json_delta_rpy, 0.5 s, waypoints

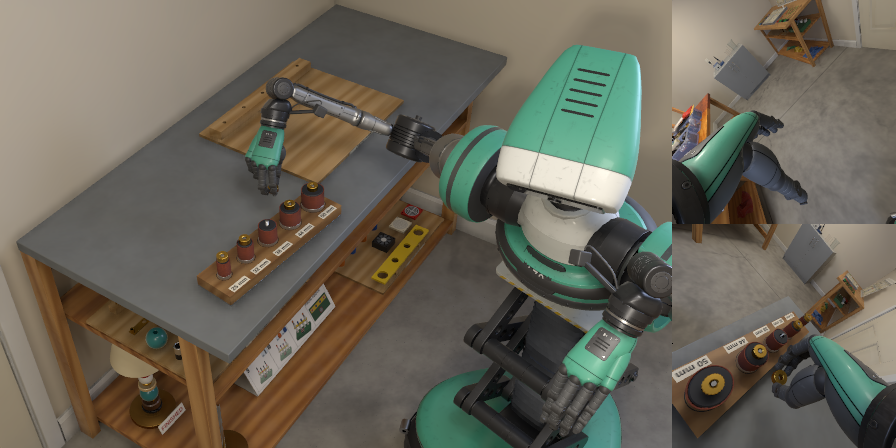R 295 -622 109, 1 -1 -100, 87 50 0, 17, tips 15 30 124, 24 62 126, 6 62 125, -10 43 56, -22 42 51. L 440 249 309, 0 0 -100, -100 0 0, 96, tips 15 12 123, 21 -106 124, 4 -106 125, -13 -107 122, -28 -104 102. Base. Camera 1228 555 1337, -52 -54 -67, -72 69 1

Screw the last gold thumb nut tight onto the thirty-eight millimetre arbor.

{"right": {"position": {"x": 73.4, "y": 65.5, "z": 8.0}, "rotation": {"roll": 0.1, "pitch": -0.3, "yaw": 14.1}, "grip": 0.02, "thumb": {"thumb_x": 1.5, "thumb_y": 15.1, "thumb_z": -4.7}, "index": {"index_x": -2.3, "index_y": -8.0, "index_z": -2.1}, "middle": {"middle_x": 0.6, "middle_y": -6.6, "middle_z": -2.1}, "ring": {"ring_x": -0.1, "ring_y": -0.6, "ring_z": 0.2}, "little": {"little_x": 0.7, "little_y": -0.8, "little_z": 0.7}}, "left": {"position": {"x": 0.2, "y": 0.3, "z": -0.2}}, "base": {"forward": -0.3, "left": -0.2, "turn_left": 0.0}}
